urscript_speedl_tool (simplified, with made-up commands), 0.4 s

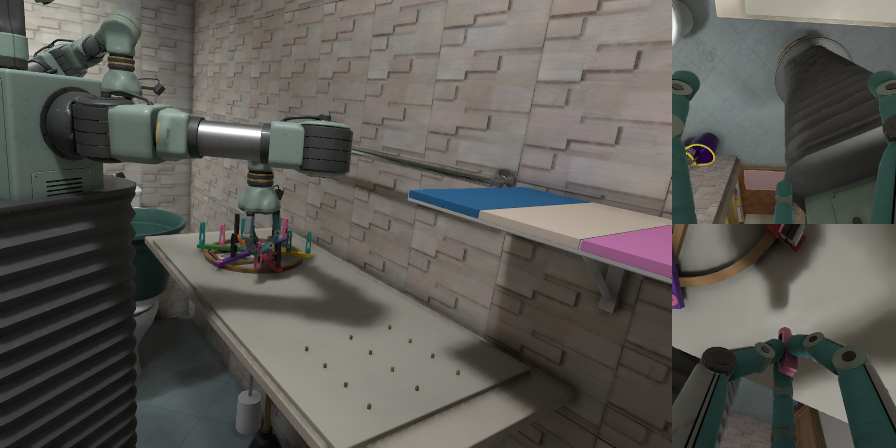R -150 334 1010, 3 100 -1, 63 -2 -78, 7, tips 0 -7 145, 11 5 146, -13 7 146. L -525 113 1146, 0 100 0, 92 0 -38, 142, tips 0 82 147, 71 -41 147, -71 -41 147. Base. Camera 1279, 3 25 97, 99 -10 0

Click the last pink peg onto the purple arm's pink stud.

right: speedl(in_tool([-0.044, -0.210, -0.019, -0.02, 0.00, -0.73]), a=5)
right: rq_move(245)
right: set_thumb([0.000, 0.000, 0.000])
right: set_index([-0.002, 0.002, 0.000])
right: set_middle([0.000, 0.000, 0.000])
left: speedl(in_tool([0.000, 0.000, 0.000, 0.00, 0.00, 0.00]), a=5)
left: rq_move(0)
left: set_thumb([0.000, 0.000, 0.000])
left: set_index([0.000, 0.000, 0.000])
left: set_middle([0.000, 0.000, 0.000])
set_base([0.000, 0.000, 0.000])
